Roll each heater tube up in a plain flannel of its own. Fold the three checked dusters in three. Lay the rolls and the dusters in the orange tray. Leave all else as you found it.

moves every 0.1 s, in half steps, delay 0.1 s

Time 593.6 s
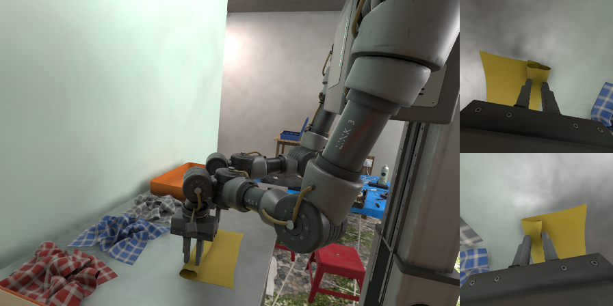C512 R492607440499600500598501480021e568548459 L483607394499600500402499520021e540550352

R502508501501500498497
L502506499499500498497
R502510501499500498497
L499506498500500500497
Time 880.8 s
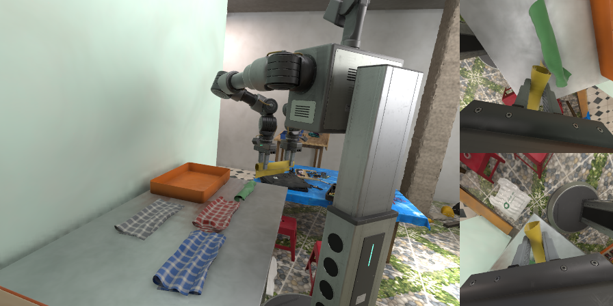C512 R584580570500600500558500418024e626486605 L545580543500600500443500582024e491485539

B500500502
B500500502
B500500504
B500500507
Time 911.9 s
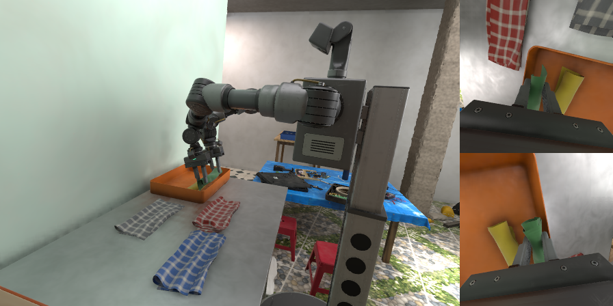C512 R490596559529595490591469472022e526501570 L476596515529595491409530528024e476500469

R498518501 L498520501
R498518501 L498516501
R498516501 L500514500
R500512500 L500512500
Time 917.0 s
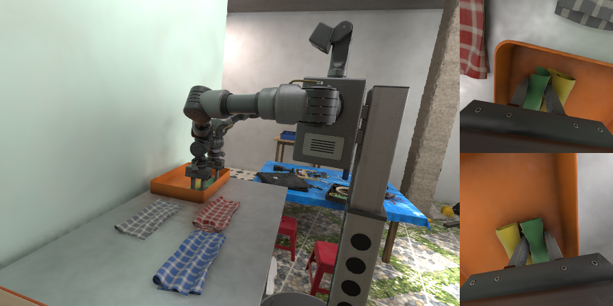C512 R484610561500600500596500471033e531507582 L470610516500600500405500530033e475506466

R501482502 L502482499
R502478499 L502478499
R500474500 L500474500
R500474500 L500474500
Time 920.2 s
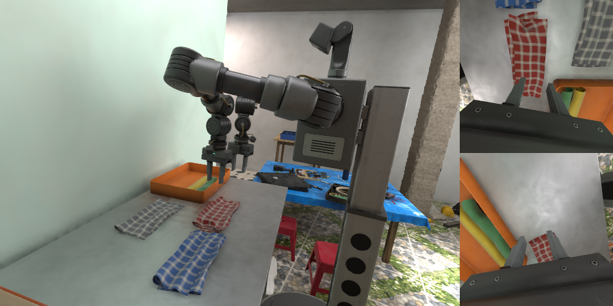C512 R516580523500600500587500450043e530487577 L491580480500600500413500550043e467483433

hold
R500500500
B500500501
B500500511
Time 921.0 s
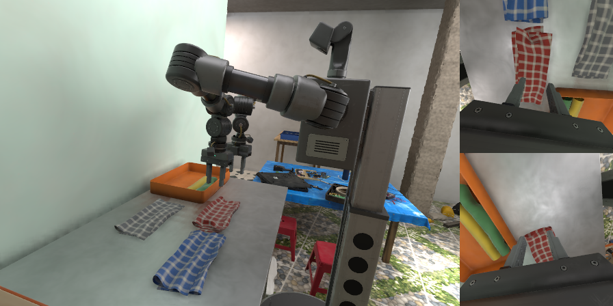C512 R512581515501600499591499458043e522487571 L491580470500600499409500542043e470483423

B500500555
B500500541
B500500523
hold
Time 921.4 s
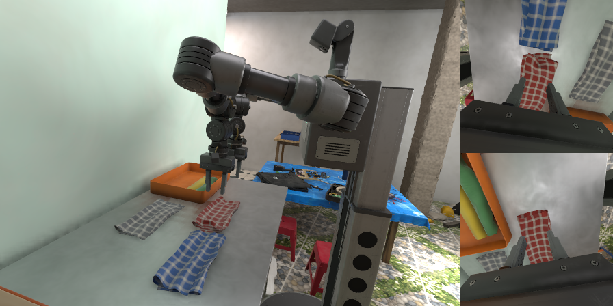C512 R507580500501600500596499472043e508487557 L493580452500600500404500528043e480483402

L499500504
R500500502
hold
hold
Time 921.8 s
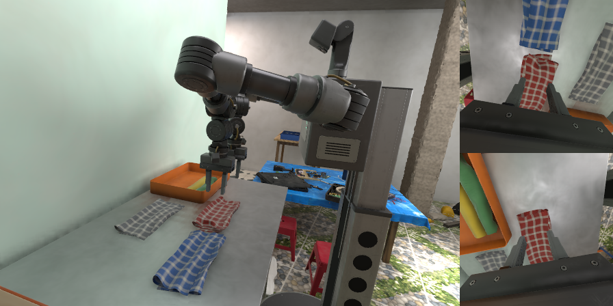C512 R507580500501600500596499472043e507487556 L493580453500600500404500528043e481483401

hold
R500510500e500510500 L500510500e500510500
R500526502e500526500 L500526502e500526500
R500542500e500542500 L500542500e500542500
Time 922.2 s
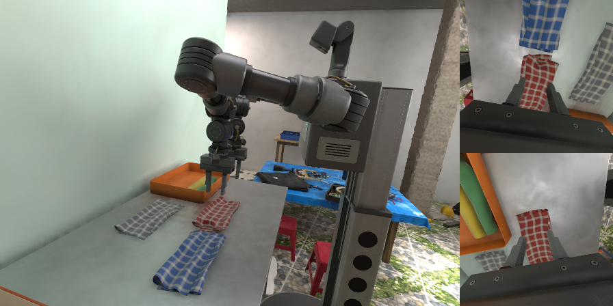C512 R507583500501600500596499472043e507490556 L493583453500600500404500528043e481485401

R500550500e500550500 L500550500e500550500
R500556500e498554498 L500556500e498554500
R500546500e500544500 L500546500e498546500
R500540500e500540500 L500540500e500540500
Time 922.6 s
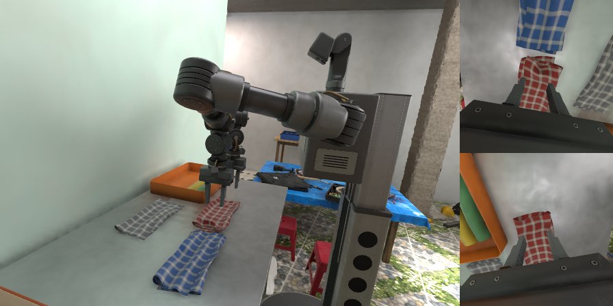C512 R507594500501600500596499472043e507500556 L493594453500600500404500528043e480496401

R500528500e502532502 L500528500e502530498
R500514500 L500514500e502518498
Le502504500
R502500500
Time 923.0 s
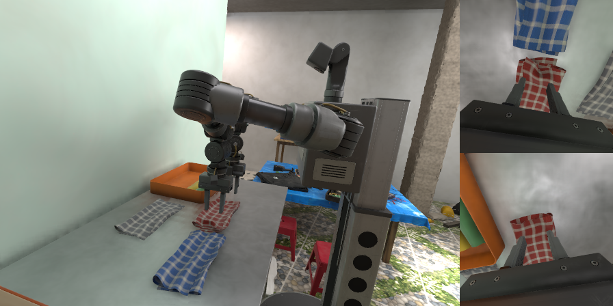C512 R507598500501600500596499472043e507504556 L493598453500600500404500528043e481500401

hold
hold
R502508502 L502508500
R504516501 L502516500
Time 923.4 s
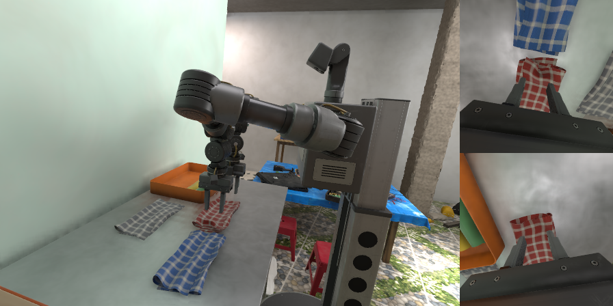C512 R507598500501600500596499472043e507505556 L493598453500600500404500528043e481500401

R506524501 L504524499
R506530501 L504530499
R507532503500500502500 L502532500
R507532503 L502532500
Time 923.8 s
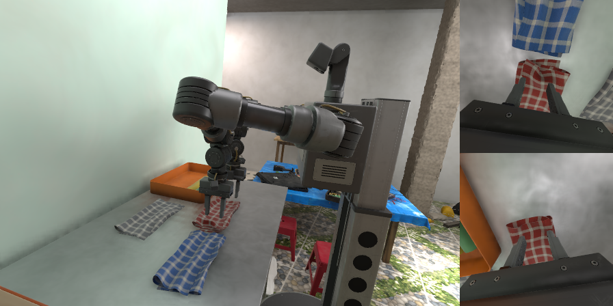C512 R508604501500600500596500472043e506510556 L494604452500600500404500528043e480506402

R502528502 L502528500
R500524500 L502524500
R500520500 L500520500
R500516500 L500518500
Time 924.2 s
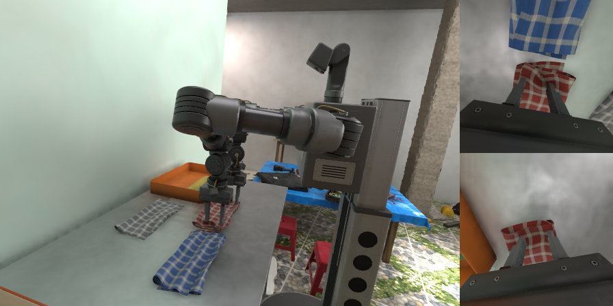C512 R509610501500600500596500472043e506514555 L494610452500600500404500528043e479510402

R500514500 L500514500
R500512500 L500510500
R500510500 L500508500
R500508500 L500508500
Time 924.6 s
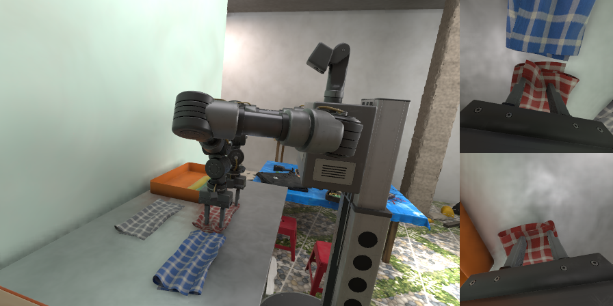C512 R509612501500600500596500472043e506516555 L494612452500600500404500528043e479512403

R500510500 L500508500
L500510500
R500510500
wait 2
R500510500500500500496 L500510500502498500496
hold
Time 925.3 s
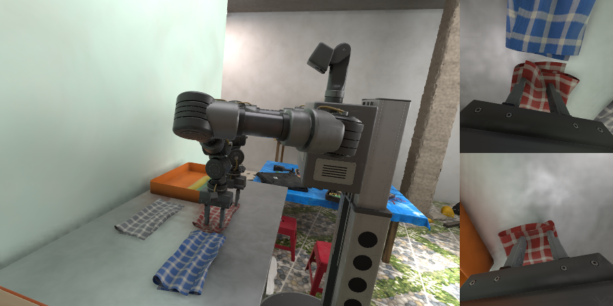C512 R509612501500600500596500472043e506516555 L494612452499600500404500528043e479512403

L500510500500500498496
hold
R498510502500500500496 L500510500500500500495
hold
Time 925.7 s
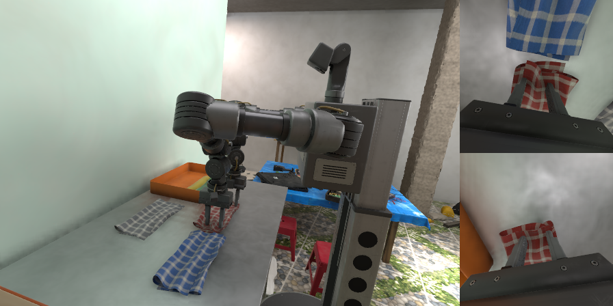C512 R509612501500600500596500472036e506516555 L494612452500600499404500527039e479513403

hold
hold
hold
hold
R498510500500500500496 L498510498502500500496
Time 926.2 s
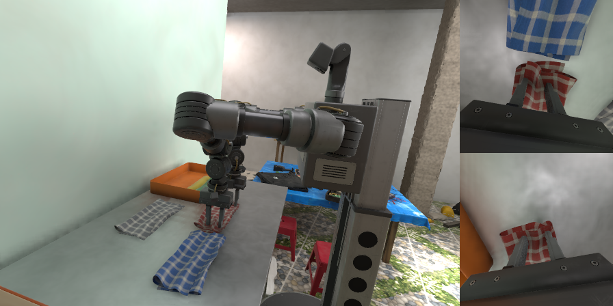C512 R509612501500600500596500472036e506516555 L494612452499600500404500527035e479513403

hold
hold
hold
R498510502498500500495 L498510500500500498496
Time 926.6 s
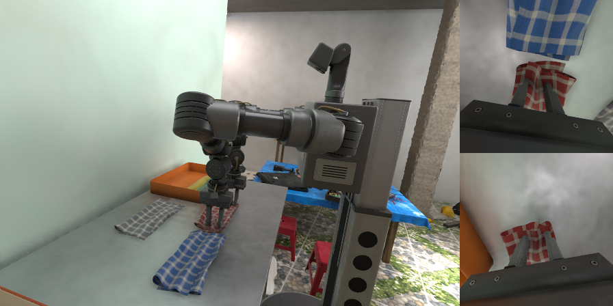C512 R509612501500600500596500472032e506516555 L494612452499600500404499528032e479513402

hold
hold
hold
R498510502500500500495 L500510498500500500495
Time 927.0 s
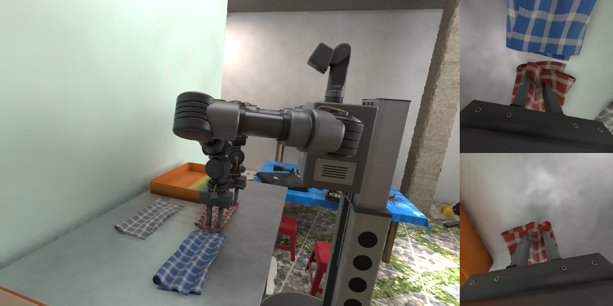C512 R509612501500600500596500473028e506516555 L494612452500600500404500528028e479513402

hold
hold
hold
R500512502502500500496 L500510498500498500496
hold
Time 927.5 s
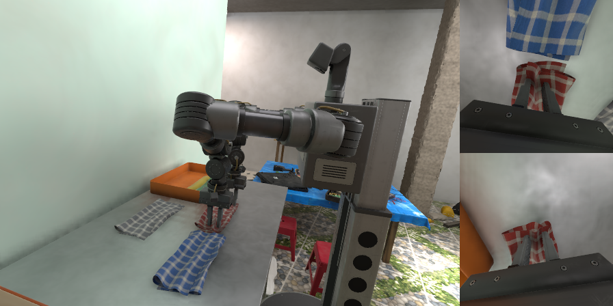C512 R509612501499600500596500473024e506516555 L494612452500600500404500528024e479513402

R498510502500500498500
L498510500
R498512502500500500495 L498510500500500498495
R500510502
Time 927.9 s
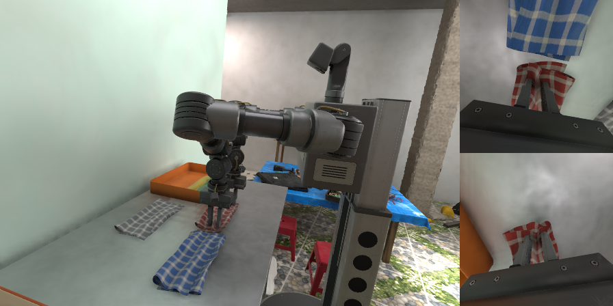C512 R509612501500600500596500473017e506516555 L494612452500600500404500527016e479513402

R500510500 L498508498
hold
R500510502500500498495 L498508498500500500496
hold
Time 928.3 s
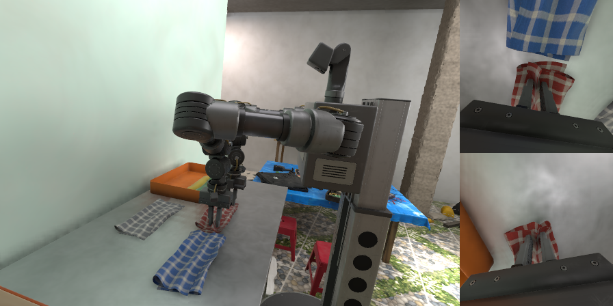C512 R509612501499600500596501473017e506516555 L494612452500600500404500527016e479513402

R500508502 L500506500
hold
R500508502500500500496 L498506498500500500497
L498504498500500500505
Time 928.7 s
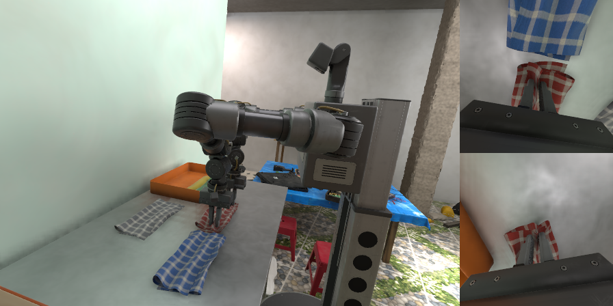C512 R509612501500600500596500473009e506516555 L494612452500600500404500527009e479513402

R500506502500500498497 L498504498500500500504
hold
R500504502500500500500 L500502500
hold
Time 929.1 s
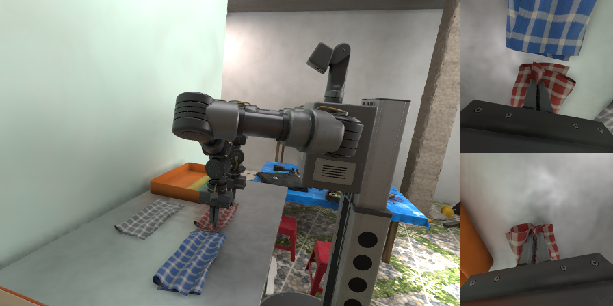C512 R509612501500600500596500473006e506516555 L494612452500600500404500527004e479512402

R500506500500500500497 L500502500500500500492
R500504500
hold
hold
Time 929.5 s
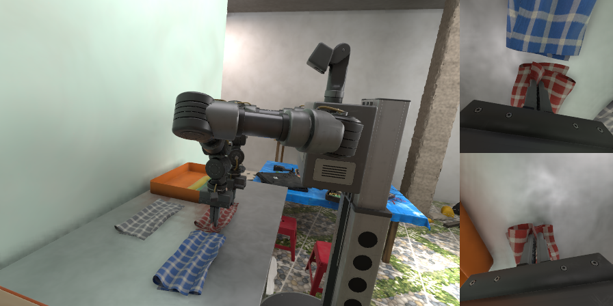C512 R509612501500600500596500473005e506516555 L494612452500600500404500527003e479512402

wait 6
R500504502500500500509 L500502500500500500510
R500506502 L500504500500500500505
R500506502500500500510 L500504500500500500507
R500508502500500500503 L500506500
